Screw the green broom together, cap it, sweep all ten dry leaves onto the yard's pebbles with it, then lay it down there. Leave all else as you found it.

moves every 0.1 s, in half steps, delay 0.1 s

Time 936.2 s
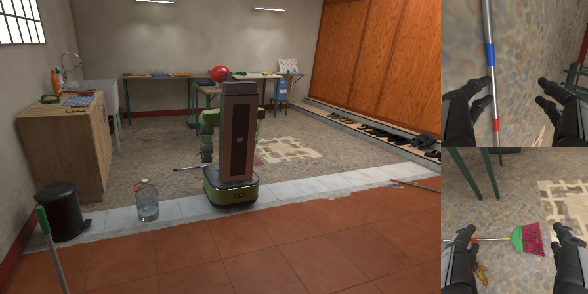C523 R589719909479572566596500530126t518426647i518574647m482574647r482426647e581720809 L456797887478572566479430569079t518547646i518453646m482453647r482547646e475744768

L491398526
L491402526
L492416521
L495440514
L497464508
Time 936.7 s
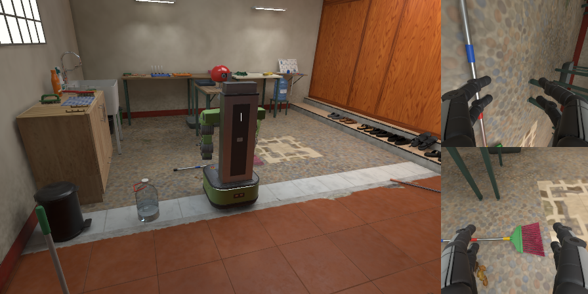C523 R589719909479572566596500530126t518426647i518574647m482574647r482426647e581720809 L455773893478572566479430569080t518548646i518452646m482452647r482548646e475740775

hold
Le499490504
hold
hold
L500500500
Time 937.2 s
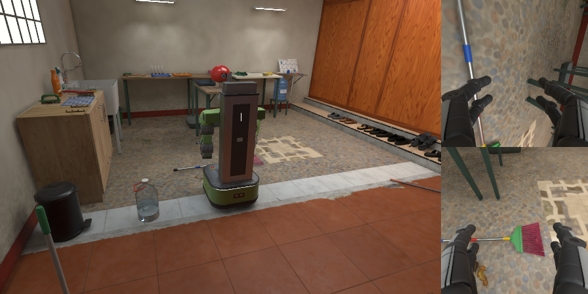C523 R589719909479572566596500530126t518426647i518574647m482574647r482426647e581720809 L454770893478572566479430569080t518548646i518452646m482452647r482548646e474738776

hold
hold
L499500502
hold
hold
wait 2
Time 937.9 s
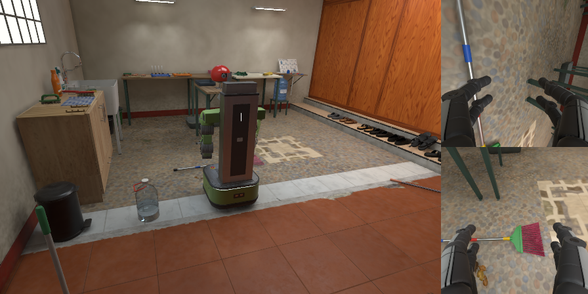C523 R589719909479572566596500530126t518426647i518574647m482574647r482426647e581720809 L454771894478572566479430569080t518548646i518452646m482452647r482548646e474738777

hold
hold
hold
hold
hold
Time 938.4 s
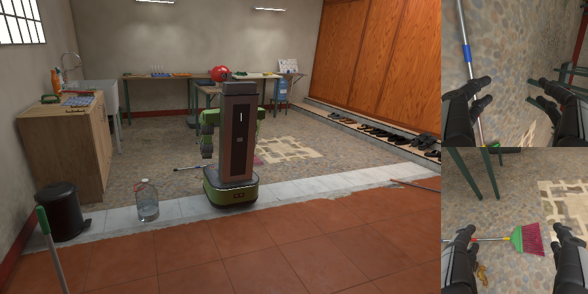C523 R589719909479572566596500530126t518426647i518574647m482574647r482426647e581720809 L454771894478572566479430569080t518548646i518452646m482452647r482548646e474738777

done
